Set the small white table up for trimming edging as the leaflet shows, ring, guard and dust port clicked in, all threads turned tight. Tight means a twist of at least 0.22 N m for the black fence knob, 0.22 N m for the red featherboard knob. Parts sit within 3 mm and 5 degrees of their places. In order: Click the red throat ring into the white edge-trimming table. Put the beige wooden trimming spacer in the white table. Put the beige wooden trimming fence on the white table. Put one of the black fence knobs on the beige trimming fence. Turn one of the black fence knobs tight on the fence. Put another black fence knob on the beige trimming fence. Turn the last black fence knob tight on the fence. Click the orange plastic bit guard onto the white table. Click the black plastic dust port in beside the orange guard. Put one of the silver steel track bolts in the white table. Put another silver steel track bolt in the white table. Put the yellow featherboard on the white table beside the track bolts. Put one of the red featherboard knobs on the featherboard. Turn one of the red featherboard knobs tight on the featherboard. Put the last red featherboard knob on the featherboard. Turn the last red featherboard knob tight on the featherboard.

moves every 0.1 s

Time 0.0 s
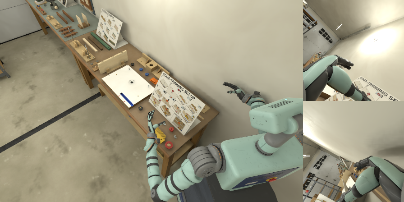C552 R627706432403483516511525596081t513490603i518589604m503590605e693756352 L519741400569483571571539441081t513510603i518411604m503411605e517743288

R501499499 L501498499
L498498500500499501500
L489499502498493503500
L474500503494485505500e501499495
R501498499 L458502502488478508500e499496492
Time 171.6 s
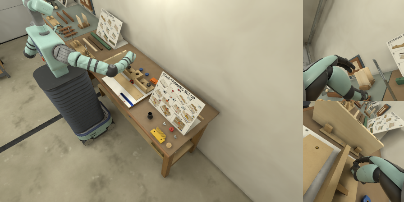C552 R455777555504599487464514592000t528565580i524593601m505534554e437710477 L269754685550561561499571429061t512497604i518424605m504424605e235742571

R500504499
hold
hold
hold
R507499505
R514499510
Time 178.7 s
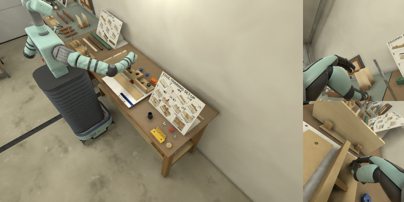C552 R458778557505599487463514592000t528565580i532582604m505534554e436712480 L268754684551561561500571430061t512497604i518424605m504424605e235742571

R505498508i498512497
Ri495509498
Ri493507498
Ri493504499
R505498500i493502499
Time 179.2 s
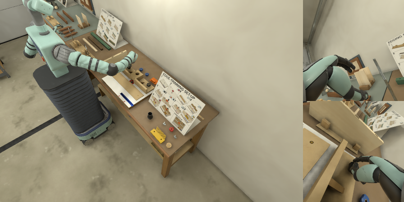C552 R459778558505599487463514592000t528565580i529598599m505534554e436712482 L269754685550561561499571429061t512497604i518424605m504424605e235742571

R511498502i493501500
R515498501i493500500
R516499497i492497502
R514500492i495494503
R509499487i497494503
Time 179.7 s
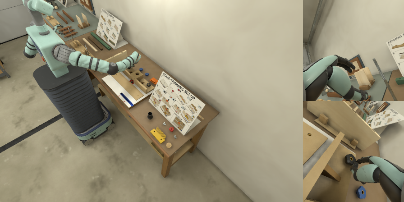C552 R466779557504599487464514592000t528565580i520598600m505534554e436712484 L269754685550561561499571429061t512497604i518424605m504424605e235742571

R503498484i500492503
R497498484i500496502
R492498487i504496502
R487499492i502499500
R485499497i504500500e501495491
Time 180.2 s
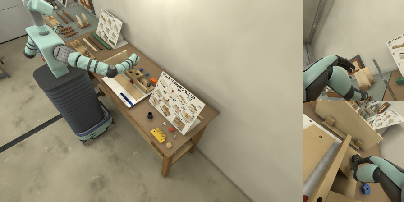C552 R463778551505599487465514592000t528565580i521590603m505534554e436711477 L269754685551561561499571429061t512497604i518424605m504424605e235742571

R485499502
R487498507i504505499
R490498513i504505498
R495498516i503509497
R502498517i501511496
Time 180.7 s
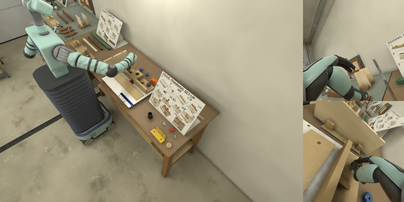C552 R458779555505599486463514592000t528565580i529586604m505534554e436711478 L269754685551561561500571430061t512497604i518424605m504424605e235742571

R506498515i498509497
Ri494508497
Ri493504499
Ri493502500
Ri495501500
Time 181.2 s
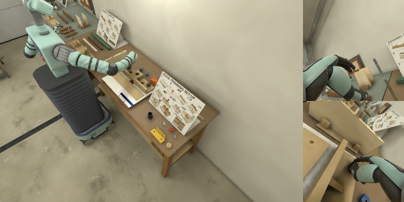C552 R459779558505599487464514592000t528565580i527600599m505534554e436711482 L269754685550561561499571429061t512497604i518424605m504424605e235742571

Ri495499500
R506499501i495498501
R512499504i495494503
R515499501i496491504
R515499495i498490504
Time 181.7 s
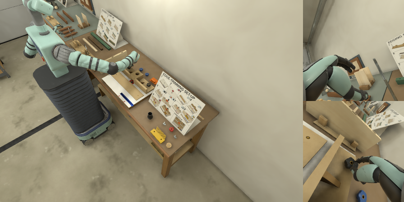C552 R463779559504599487464514592000t528565580i522599599m505534554e437712484 L269754685551561561499571429061t512497604i518424605m504424605e235742571

R512499489i498491504
R508498484i499491504
R501498483i500494502
R495499485i503499500
R491499489i504502499
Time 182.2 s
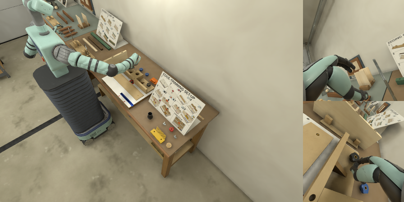C552 R465779552505599487464514592000t528565580i521589603m505534554e436711479 L269754685551561561499571429061t512497604i518424605m504424605e235742571

R487499492i503503499
R485499498
R486499504
R487498509i502503499
R490498514i502505499
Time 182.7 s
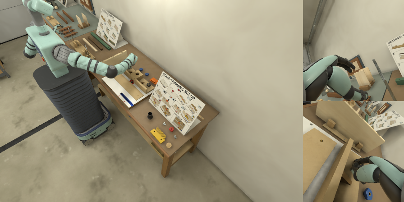C552 R459779552505599487465514592000t528565580i522583604m505534554e436711476 L269754685550561561499571430061t512497604i518424605m504424605e235742571

R496498518i503507498
R502499519i502513497
R504498516i500516496
Ri499521495
Ri498523494
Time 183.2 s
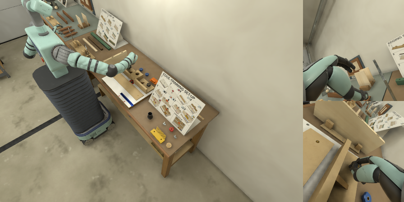C552 R459779555505599486462514592000t528565580i529573606m505534554e436712480 L269753684551561561500571430061t512497604i518424605m504424605e235742571

Ri496525493
Ri495528492
R501498506t499501499i494530491
R501498500i493532489
R501499494i492529488
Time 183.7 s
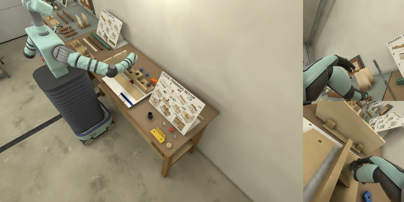C552 R459779554505599486462514591000t528565580i529583606m505534554e436712479 L269753684551561561500571430061t512497604i518424605m504424605e235742571

R502498489i490527487
R502493488i489523486
R501487489i489514491
R501481493i491512490
R501479497i496504496
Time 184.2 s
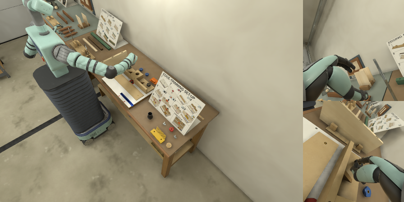C552 R459775548505599487464514592000t527565580i517607595m505534554e436708471 L269754685550561561500571429061t512497604i518424605m504424605e235742571

R500484499i504491505
Ri507486507
Ri505489505
Ri503495501
hold
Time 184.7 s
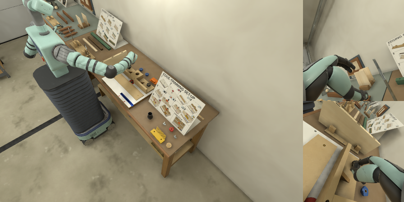C552 R459771548505599487464514592000t527565580i523590604m505534554e436706470 L269754685550561561499571429061t512497604i518424605m504424605e235742571

Rt500497503m500499501
Rt499484516i499501499m500498514
Rt493455527i498501500m500513539
Rt489435521i497500500m500537548
Rt487440508m501555535
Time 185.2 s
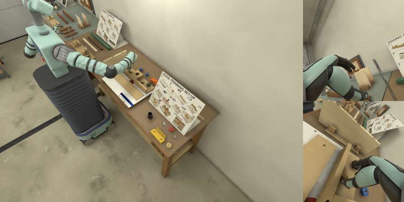C552 R459771547505599487464514592042t520517607i521589604m505553599e436706470 L269754685550561561499571429061t512497604i518424605m504424605e235742571

Rt490461498m501540515
Rm501526501
Rt498493498m500511499
hold
hold
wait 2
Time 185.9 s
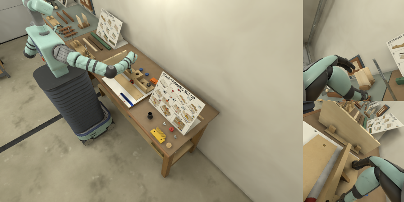C552 R459771548505599487464514592081t513489603i520589604m505590605e436706470 L269754685550561561499571429061t512497604i518424605m504424605e235742571

hold
R497499511502500501500t500510501i500492501m500494500
R493500524505500502500t500516501i500486501m500488500
R490502533507500502500t500515501i500486501m500487500
R489503536508500502500t500511500i500489500m500488500
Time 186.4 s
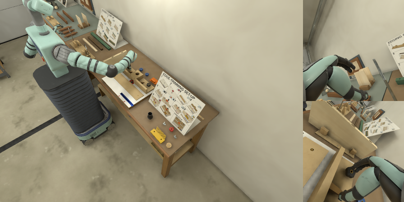C552 R456772559502600494464506593059t513504605i520575606m505578605e436710476 L269754685550561561499571429061t512497604i518424605m504424605e235742571

R491506529507500502500i500496500m500495500e498510519
R494508518504500501500i500496500m500495500e498508513
R497510508502500500500t500504500i500499500m500499500e497509508
R499512501t500512499i500495500m500494500e496509504
R499510499501500500500t500501500i500500499m500499500e497506502
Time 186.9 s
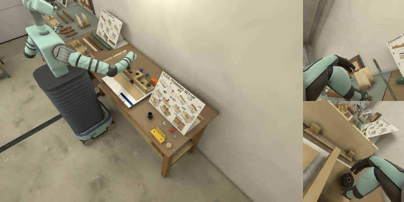C552 R454778566500600500464500593043t513514604i520569606m505570605e435715483 L269754685550561561499571429061t512497604i518424605m504424605e235742571

R500508498t500497500i500499500m500498500
R499504499i500501500
hold
hold
hold
Rt500506500i500495500m500495500
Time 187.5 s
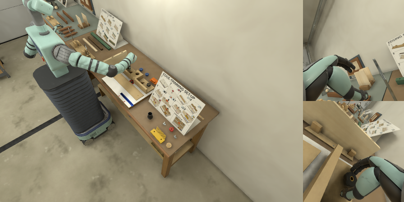C552 R454780566500600500464500593048t513509604i520569605m505570605e434716483 L269754685550561561499571429061t512497604i518424605m504424605e235742571

hold
Ri500495500m500495500
Rt500504500i500495500m500495500
Rt500504500i500495500m500495500
Ri500495500m500495500
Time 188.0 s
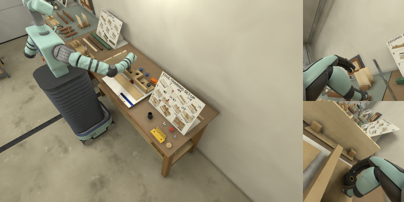C552 R454780567500600500464500593033t513517604i520562606m505562605e434716483 L269754685550561561499571429061t512497604i518424605m504424605e235742571

Rt500504500i500500499m501500500
Rt500506499i500496499m500497499
Rt501520495i499489498m500490497
Rt503532488i498482496m499483494
Rt504534486i497481495m499482493
R500498499t503535485i497480494m499481493
Rt503532487i498482494m500483493
Rt502526491i499484496m501485495
Rt502530488i498483495m500484494
R500498499500506500500t501525491i498486496m500486495
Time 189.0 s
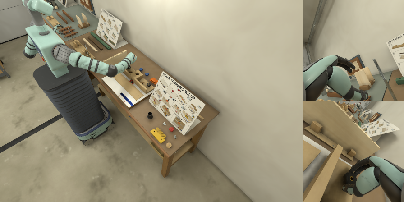C552 R454780567500600500464500593028t514519604i521560605m505560605e434716483 L269754685550561561499571429061t512497604i518424605m504424605e235742571

R500498499500517500500t501529489i497484495m499485494
R500498499500525500500t502532487i497482494m500483493
R501498499500528500500t505535484i497481494m499481492
R502498499500522500500t507535485
hold
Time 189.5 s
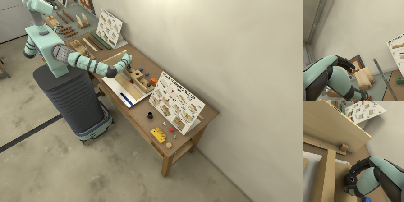C552 R453780567500600499502501600027t509520604i521559605m505561605e435714477 L269754685551561561500571429061t512497604i518424605m504424605e235742571

R503498499501503499500t509535485m499480492
hold
R503498499500501500500
R503498499500508500500t511535484
R503498499500519500500
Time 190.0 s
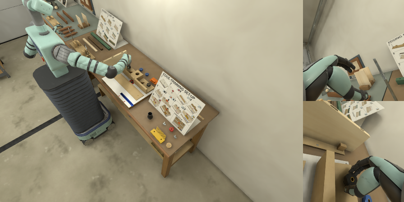C552 R453780567500600500508500600027t509520604i521559605m505561605e435713477 L269754685551561561500571429061t512497604i518424605m504424605e235742571

R502498498500526500500
R502498498500528500500
R503498498500528500500
R503498498500529499500
R504498498500524499500t513535484m498479491
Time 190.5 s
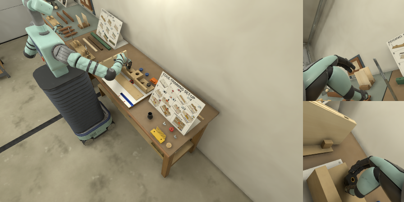C552 R453780567499600500549501587027t507521604i521558605m506562605e432719476 L269754685551561561500571429061t512497604i518424605m504424605e235742571

hold
R505498496500505499500t516535484m498478491
hold
Rt517535484
Rt510519495i498492498m499488497
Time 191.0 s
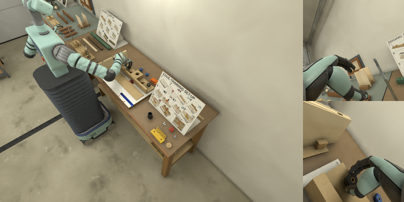C552 R453780567500600500561500579027t507520604i521557605m506562605e431720476 L269754685551561561500571429061t512497604i518424605m504424605e235742571

Rt499500500i499500500m499500500
Rt499499500i500501500m500501500
Rt499499500i499501500m500501500
R502499498t499499500i499500500m500502500
Rt499498499i499500499m500503499
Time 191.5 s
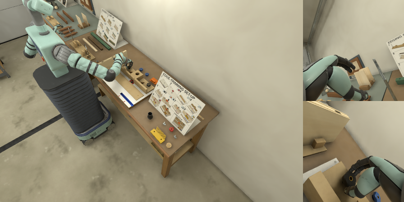C552 R454780566500600500562500578032t507518604i522562605m506564606e432720476 L269754685551561561499571429061t512497604i518424605m504424605e235742571

Rt502491500i499506500m500508500
Rt504491500i499509500m500507500
Rt505494501i498508500m500503500
Ri499503500m500499500
Rt502500500i499499500
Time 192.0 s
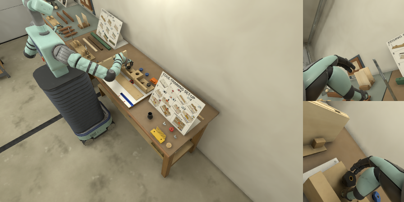C552 R454780566500600500563500578048t510509604i520570605m506571606e431720476 L269754685551561561499571429061t512497604i518424605m504424605e235742571

Rt502501500
Ri500499500
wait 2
R500493499
R500486499
R500480499
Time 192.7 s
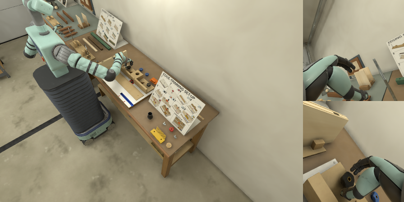C552 R454778566500600500563500578046t513510604i520569605m506569606e432719476 L269754685550561561499571429061t512497604i518424605m504424605e235742571

R500477499
R500479499
R499484500
R499491500
R500496499
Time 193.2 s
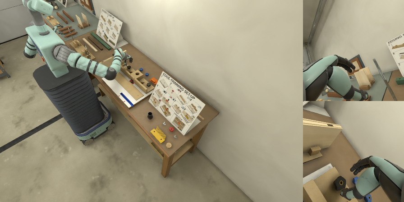C552 R454769566500600500563500578046t513510604i520569605m506569606e434715475 L269754685551561561499571429061t512497604i518424605m504424605e235742571

hold
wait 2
Rt500498501i500503501m500501500
Rt500492501i499510501m499506500
Rt500485500i498514500m499513500
Rt500483498i498516498m498518500
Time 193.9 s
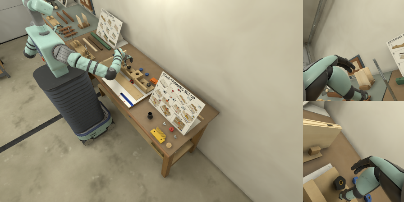C552 R454769566500600500563500578061t513502605i519578606m505575606e434715474 L269754685551561561499571429061t512497604i518424605m504424605e235742571

Rt500487498m498515500
hold
Rm500503499
Ri500501500
Rt500502501i500494501m500497500
R499495499503500498500t500508501i500488501m500492500
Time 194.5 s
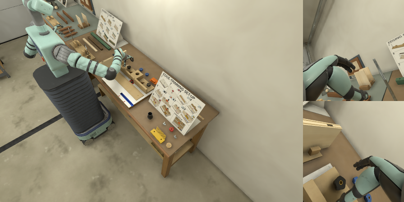C552 R454769566500600500563500578081t513490603i518587605m504589605e434715474 L269754685551561561499571429061t512497604i518424605m504424605e235742571

R499490499505500495500t500511501i500486501m500488500
R499485498508500492500t500511501i500489500m500489500
R499482498510501489500t500509501i500489500m500488500
R498480498511501488500t500506499i500489500m500488500
R498478498512501487500t500503498i500490500m500488500
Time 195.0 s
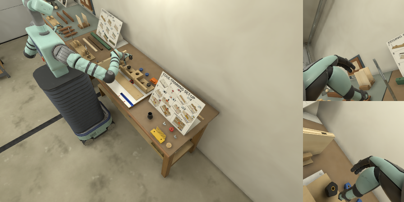C552 R454761566516598515562478576052t513504606i518567606m504571605e431717468 L269754685551561561499571429061t512497604i518424605m504424605e235742571

R498478498513501487500t500506499i500495500m500495500
R498479498513501487500t500510500i500497500m500495500
R498479498513500487500t500501500m500499500
R498479498513500487500t501508499i500493498m500495499e489511488
R498482498513501486500t500501500i500500499m500498500e488513490
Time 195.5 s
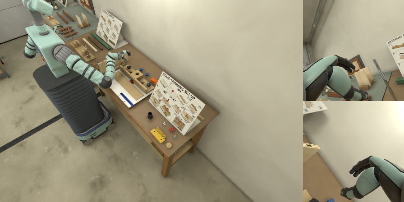C552 R454750566537586534554450567039t513511605i518561606m504564605e426723460 L269754685551561561499571429061t512497604i518424605m504424605e235742571

R499485498512501486500t500505500i500501500e485517492
R499489499512501488500t500508499i500498500m500498500e483519493
R498493499511500489500t501521495i499488497m500493498
R499497499509500490500t500503500i500499500m500499500
R500500499507500493500t500495501i500506501m500502500
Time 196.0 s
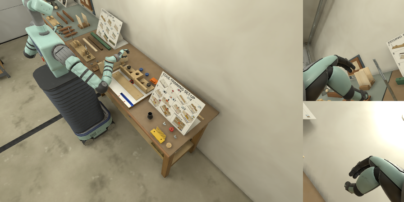C552 R454744566556565551539425553016t513527602i517553603m504558604e417732457 L269754685551561561499571429061t512497604i518424605m504424605e235742571

R500500499504500496500m500504501
hold
hold
B500499500
B500492500
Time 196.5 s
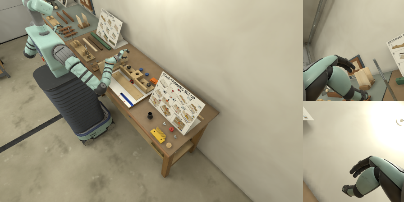C552 R454744566559561553537422550031t513517604i518562605m504561605e415734457 L269754685551561561499571429061t512497604i518424605m504424605e235742571

B499479500
B498465499
B498453499
B498446499
B497443499
